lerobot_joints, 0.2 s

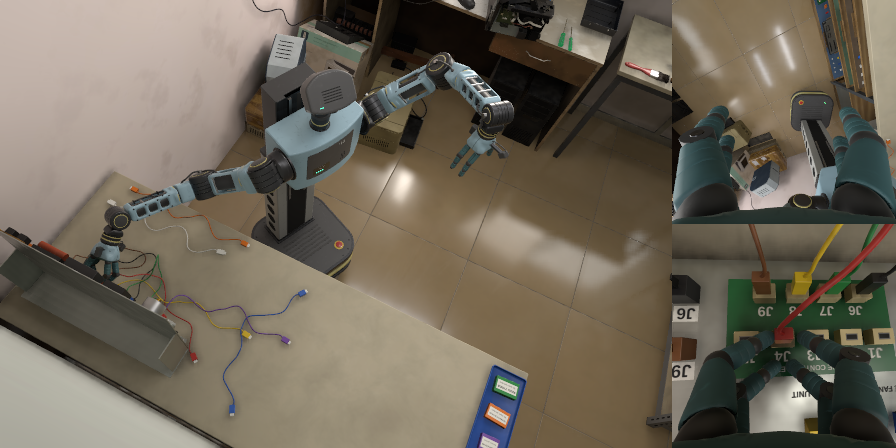R joints -47 24 101 73 77 -54 -128, -49 -837 141, 42 -74 -53, 88 48 3, 22, tips 19 -17 129, 19 21 130, -19 10 131, -19 -11 130. L joints 153 40 -129 74 -50 109 -65, 454 298 461, 0 0 -100, 0 -100 0, 112, tips 19 66 131, 19 -66 131, -19 -66 131, -19 66 131. Torso joints 645. Base. Camera 811 -699 1730, -31 35 -89, 63 77 8
{"right_j1.pos": -47.2, "right_j2.pos": 24.2, "right_j3.pos": 101.1, "right_j4.pos": 72.7, "right_j5.pos": 76.7, "right_j6.pos": -53.8, "right_j7.pos": -128.1, "right_grip.pos": 20, "right_thumb_x.pos": 19.0, "right_thumb_y.pos": -16.7, "right_thumb_z.pos": 129.4, "right_index_x.pos": 18.6, "right_index_y.pos": 21.4, "right_index_z.pos": 130.3, "right_middle_x.pos": -18.6, "right_middle_y.pos": 9.6, "right_middle_z.pos": 130.8, "right_ring_x.pos": -18.6, "right_ring_y.pos": -11.1, "right_ring_z.pos": 130.2, "left_j1.pos": 152.5, "left_j2.pos": 40.1, "left_j3.pos": -129.4, "left_j4.pos": 73.9, "left_j5.pos": -49.6, "left_j6.pos": 109.3, "left_j7.pos": -65.5, "left_grip.pos": 100, "left_thumb_x.pos": 18.6, "left_thumb_y.pos": 66.1, "left_thumb_z.pos": 131.0, "left_index_x.pos": 18.6, "left_index_y.pos": -66.1, "left_index_z.pos": 131.1, "left_middle_x.pos": -18.6, "left_middle_y.pos": -66.1, "left_middle_z.pos": 131.1, "left_ring_x.pos": -18.6, "left_ring_y.pos": 66.1, "left_ring_z.pos": 131.0, "t1.pos": 644.9, "forward.pos": 0.0, "left.pos": 0.0, "turn_left.pos": 0.0}

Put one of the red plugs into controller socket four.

{"right_j1.pos": -47.2, "right_j2.pos": 23.7, "right_j3.pos": 101.1, "right_j4.pos": 73.4, "right_j5.pos": 76.7, "right_j6.pos": -54.0, "right_j7.pos": -127.9, "right_grip.pos": 25, "right_thumb_x.pos": 19.0, "right_thumb_y.pos": -23.7, "right_thumb_z.pos": 131.4, "right_index_x.pos": 18.6, "right_index_y.pos": 19.3, "right_index_z.pos": 131.3, "right_middle_x.pos": -18.6, "right_middle_y.pos": 18.1, "right_middle_z.pos": 130.9, "right_ring_x.pos": -18.6, "right_ring_y.pos": -20.1, "right_ring_z.pos": 131.2, "left_j1.pos": 152.6, "left_j2.pos": 40.0, "left_j3.pos": -129.4, "left_j4.pos": 74.0, "left_j5.pos": -49.6, "left_j6.pos": 109.3, "left_j7.pos": -65.5, "left_grip.pos": 100, "left_thumb_x.pos": 18.6, "left_thumb_y.pos": 66.1, "left_thumb_z.pos": 131.0, "left_index_x.pos": 18.6, "left_index_y.pos": -66.1, "left_index_z.pos": 131.1, "left_middle_x.pos": -18.6, "left_middle_y.pos": -66.1, "left_middle_z.pos": 131.1, "left_ring_x.pos": -18.6, "left_ring_y.pos": 66.1, "left_ring_z.pos": 131.0, "t1.pos": 645.0, "forward.pos": 0.0, "left.pos": 0.0, "turn_left.pos": 0.0}
